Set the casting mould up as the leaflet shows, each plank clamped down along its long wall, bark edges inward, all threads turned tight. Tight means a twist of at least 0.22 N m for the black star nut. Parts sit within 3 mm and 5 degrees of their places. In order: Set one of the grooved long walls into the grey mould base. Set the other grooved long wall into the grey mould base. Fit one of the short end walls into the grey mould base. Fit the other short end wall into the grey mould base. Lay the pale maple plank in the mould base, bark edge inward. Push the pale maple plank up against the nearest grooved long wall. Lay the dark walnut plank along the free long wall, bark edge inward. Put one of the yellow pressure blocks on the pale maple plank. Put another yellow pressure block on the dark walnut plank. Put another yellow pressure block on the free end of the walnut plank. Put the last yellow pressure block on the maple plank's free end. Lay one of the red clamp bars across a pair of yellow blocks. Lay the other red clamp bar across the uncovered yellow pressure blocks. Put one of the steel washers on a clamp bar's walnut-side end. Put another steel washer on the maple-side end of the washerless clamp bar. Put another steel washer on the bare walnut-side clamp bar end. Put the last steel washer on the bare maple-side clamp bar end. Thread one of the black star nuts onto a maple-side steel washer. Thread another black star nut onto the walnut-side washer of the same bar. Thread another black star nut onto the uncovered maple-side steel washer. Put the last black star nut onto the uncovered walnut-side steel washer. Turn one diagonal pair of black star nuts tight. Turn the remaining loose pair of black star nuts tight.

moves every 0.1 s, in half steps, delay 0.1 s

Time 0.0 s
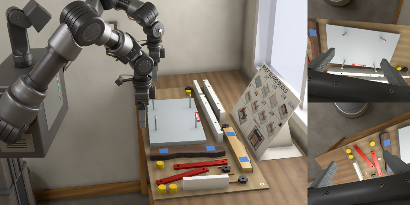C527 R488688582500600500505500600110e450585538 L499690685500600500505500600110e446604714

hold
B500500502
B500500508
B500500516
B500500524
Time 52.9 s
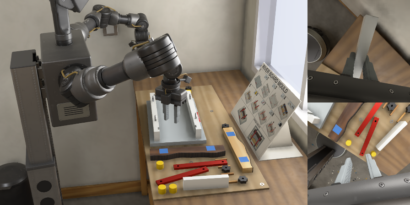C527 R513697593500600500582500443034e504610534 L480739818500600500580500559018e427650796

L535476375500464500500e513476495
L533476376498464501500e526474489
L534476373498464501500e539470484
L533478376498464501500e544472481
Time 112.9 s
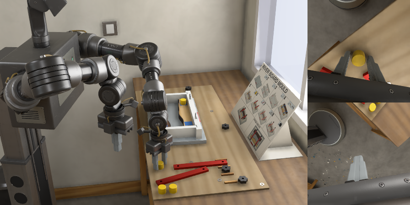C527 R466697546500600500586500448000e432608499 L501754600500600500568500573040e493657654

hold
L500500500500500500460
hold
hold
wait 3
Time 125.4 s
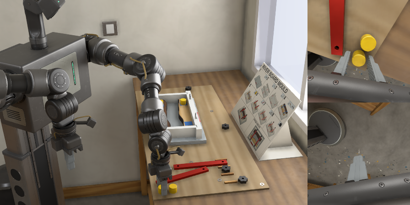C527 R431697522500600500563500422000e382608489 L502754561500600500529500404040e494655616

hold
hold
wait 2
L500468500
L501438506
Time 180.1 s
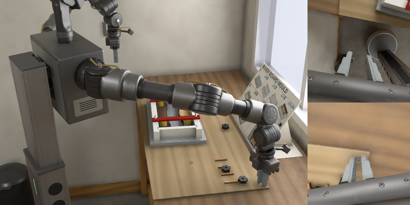C527 R597756568500600500546500411014e541661562 L449697753500600500505500400032e399609784

R486452527
R467442561
R448454593
R436460617
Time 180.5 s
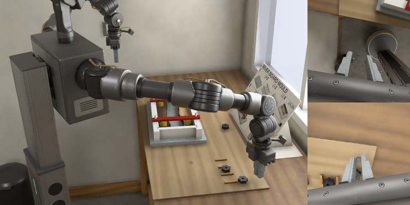C527 R593748576501600500546500411014e540655558 L449697753500600500505500400032e399609784

R436464619e503476510
R437468618e509476523
R437468618e513470541
R436468619e515468554
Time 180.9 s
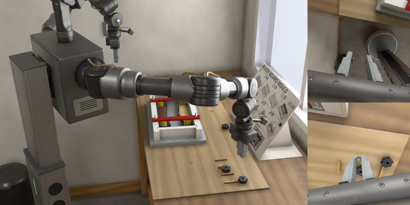C527 R581741599501600500546499411014e540650559 L449697753500600500505500400032e400608784

R436464619e516468563
R437466618e515464572
R436468617e512466576
R441470609e510474580
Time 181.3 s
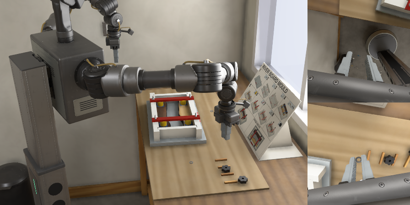C527 R568734623501600500546499411014e543644570 L449697753500600500505500400032e400608784

R444470602e506470580
R449472598e501462581
R449472595
R448472593
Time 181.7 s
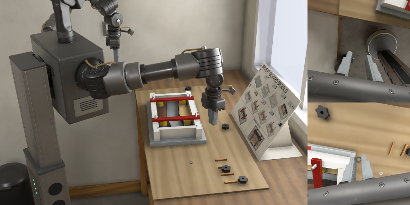C527 R558729643501600500546500411014e544637586 L449697753500600500505500400032e400608784

R450474592
R455476585
R460480577e485476574
R465486563e482468564
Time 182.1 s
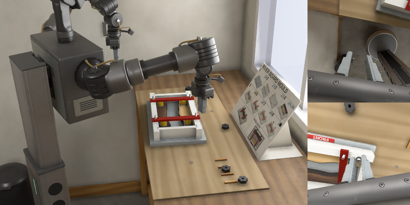C527 R548724660500600500546500411014e543634602 L449697753500600500505500400032e400608784

R473492549
R484500528
R495508512
R500512500
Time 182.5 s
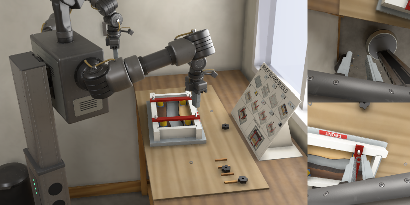C527 R543722669500600500546500411014e540630612 L449697753500600500505500400032e400608784

R501512497
R499510498
R500508500
hold
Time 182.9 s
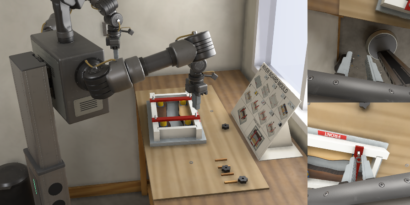C527 R544725669500600500546500411014e541632612 L449697753500600500505500400032e400608784

R500502500
hold
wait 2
R500506500
R500512500
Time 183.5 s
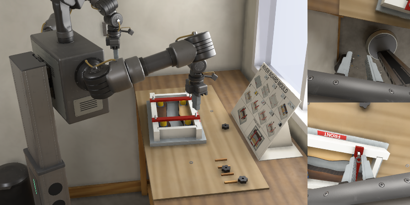C527 R544725669500600500546500411014e541632613 L449697753500600500505500400032e399608784

R500518500
R500520500
R500520500
R500518500
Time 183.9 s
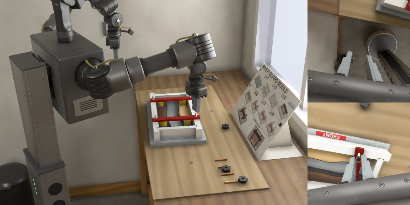C527 R544728669500600500546500411014e541634613 L449697753500600500505500400032e399608784

R500516500
R499516498
R499512498
hold
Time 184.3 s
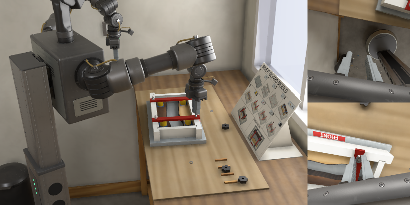C527 R544731669500600500546500411014e541636614 L449697753500600500505500400032e399608784

hold
hold
R500498500
hold
R500502500
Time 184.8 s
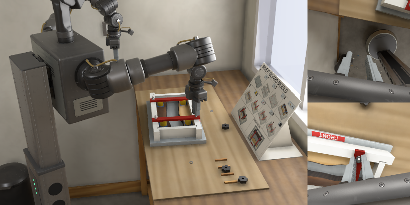C527 R544733669500600500546500411014e542637614 L449697753500600500505500400032e399608784

R500512500
R500522500
R500518500
R500508500
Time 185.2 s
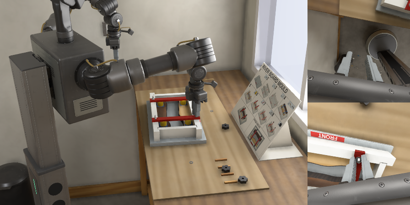C527 R544734669500600500546500411014e542639614 L449697753500600500505500400032e399608784

hold
hold
R500502500500500500510
R500502500500500500509
hold
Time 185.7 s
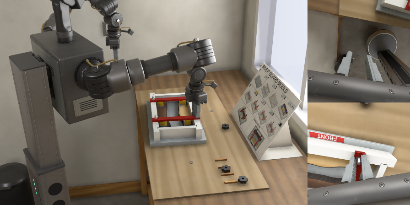C527 R544735669500600500546500411014e542639614 L449697753500600500505500400032e400608784

R500502500
hold
hold
R500468500
R498442492500494500500
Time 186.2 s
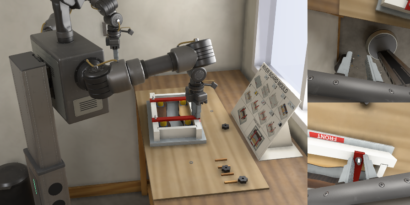C527 R544735669500600500546500411023e542639614 L449697753500600500505500400032e400608784

R496448458500456500500e500450456
R491482415498414501503
R490510385498388501500
R492524380500380500500
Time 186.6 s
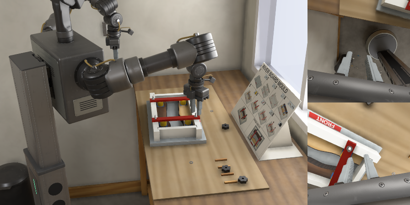C527 R543728659500600500575500434026e542632606 L449697753500600500505500400032e399608784

R491530382501380502500
R489530383500380500500e501518392
R488528386500380500500e497530388
R487528384500378500500e491542378
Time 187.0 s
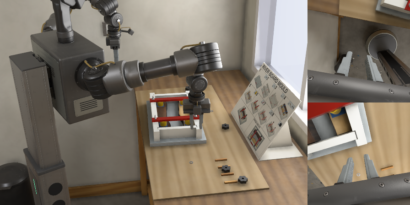C527 R541733635501600500600499509026e543632585 L449697753500600500505500400032e399608784

R489530383498380501500e484540382
R490530385498382501500e475534387
R493526402498398501500e473536402
R493518425500420500500e473532419
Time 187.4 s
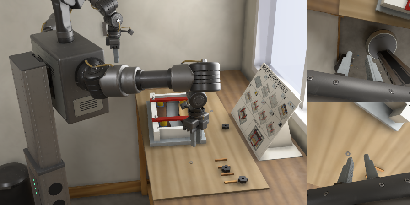C527 R539739613500600500563500578026e540640562 L449697753500600500505500400032e399608784

R494508459500456500500e484516456
Re494508485
hold
hold
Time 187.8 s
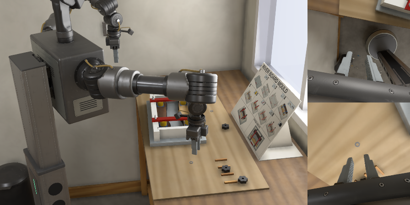C527 R538741605500600501539499592026e536644551 L449697753500600500505500400032e400608784

R501500502500500500500
hold
hold
R490518503
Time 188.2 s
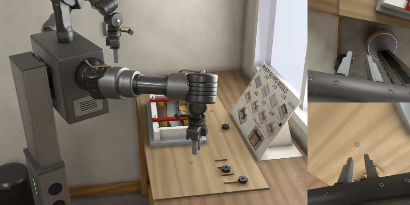C527 R538741605500600500539500592026e536645551 L449697753500600500505500400032e399608784

R482538508
R476556510
R477564509
R484556505
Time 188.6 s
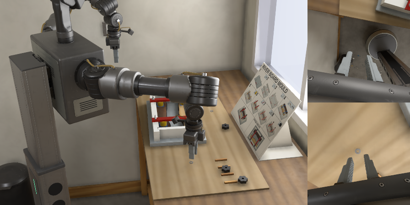C527 R535747607500600500539500592026e538648554 L449697753500600500505500400032e399608784

R494540501
R498520501
hold
hold
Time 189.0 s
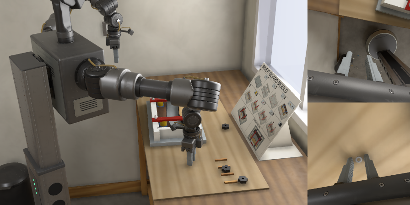C527 R533756607500600500539500592026e539653556 L449697753500600500505500400032e399608784

hold
R500504500500500500474
hold
hold
hold
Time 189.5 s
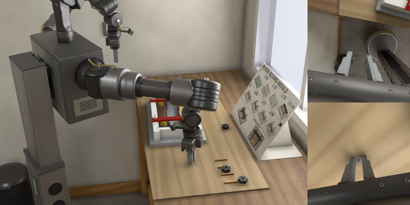C527 R533756607500600500539500592015e539654556 L449697753500600500505500400032e399609784

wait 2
R498476508e502480508
R490450522e506464518
R475436556e517456553
R458442585e525462594
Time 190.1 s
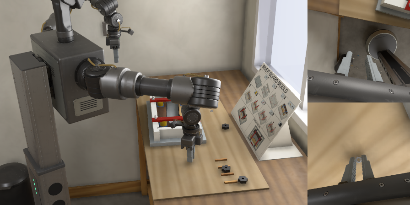C527 R533751609500600500539500592015e540650558 L449697753500600500505500400032e400608784

R449444607e527460621
R444448610e521458629
R442452606
R440452603
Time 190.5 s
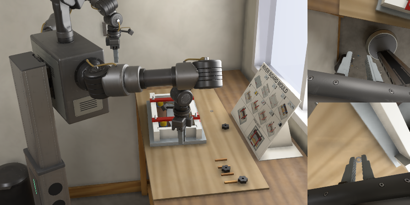C527 R525742625500600500539500592015e544642579 L449697753500600500505500400032e400608784

R439454597
R438454592
R440456587e475458608
R443458580e469458597
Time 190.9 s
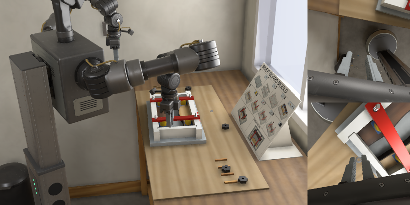C527 R512731647500600500539500592015e543635603 L449697753500600500505500400032e400608784

R445464572
R450468564
R461478548
R472490535
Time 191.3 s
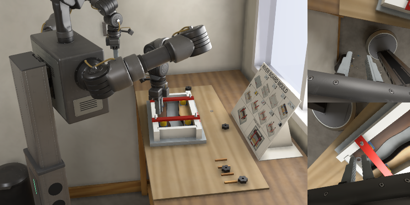C527 R501724662500600500539500592015e537628621 L449697753500600500505500400032e400608784

R485502518
R494508506
R502510499
R502510499
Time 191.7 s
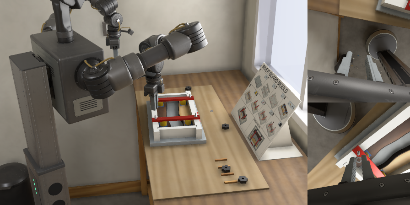C527 R497723667500600500539500592015e535628627 L449697753500600500505500400032e399608784

R502508499
R500508500
hold
hold
